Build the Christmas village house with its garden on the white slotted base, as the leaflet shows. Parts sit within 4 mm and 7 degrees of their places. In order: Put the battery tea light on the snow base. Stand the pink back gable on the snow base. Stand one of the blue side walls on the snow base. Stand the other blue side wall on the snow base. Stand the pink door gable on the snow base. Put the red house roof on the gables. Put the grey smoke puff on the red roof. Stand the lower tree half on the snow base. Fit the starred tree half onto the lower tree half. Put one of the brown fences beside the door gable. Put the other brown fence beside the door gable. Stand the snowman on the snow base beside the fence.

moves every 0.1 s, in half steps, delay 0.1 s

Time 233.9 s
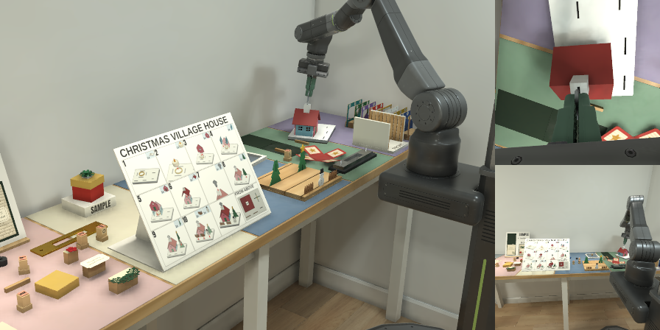C520 R562639830488599503595513472002e599537752

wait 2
R500498497
hold
R500500497
R501508498
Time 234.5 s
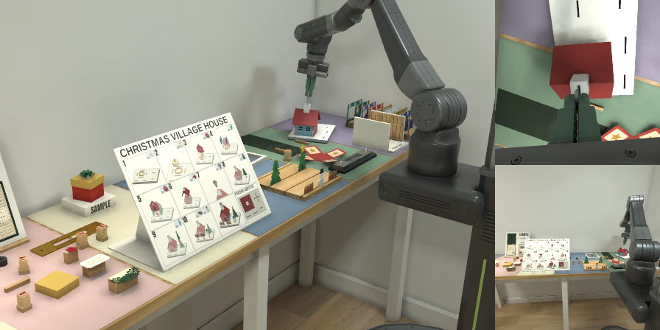C520 R561639830488599503595513472002e599537751

R501512498500500497500
R500510497
R500506497498500493500
R500506497498500487500
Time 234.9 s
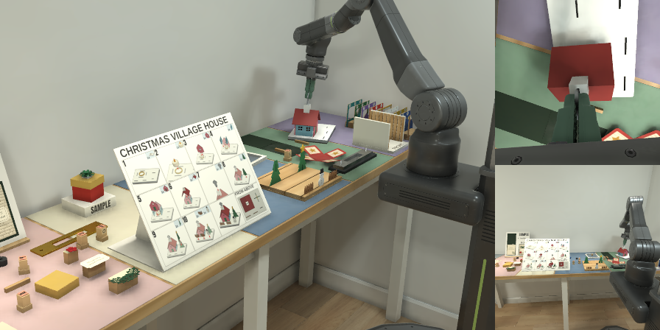C520 R561641830491600503596510472002e597538752

R497510497497502485500
R497514497496500486500
R498518499497500492500
R501518498498500496500
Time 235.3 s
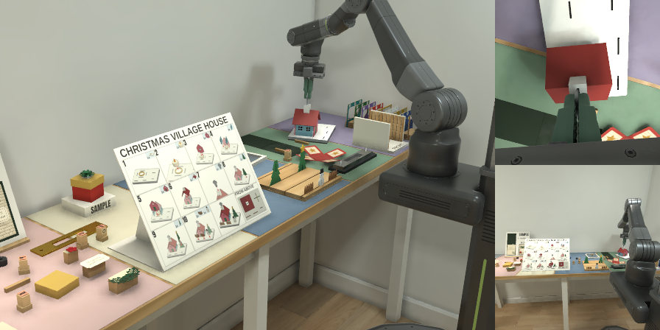C520 R561641830499600501596501472002e594541754

hold
hold
R501506498
R503494497500500500500
R503486497505500512500
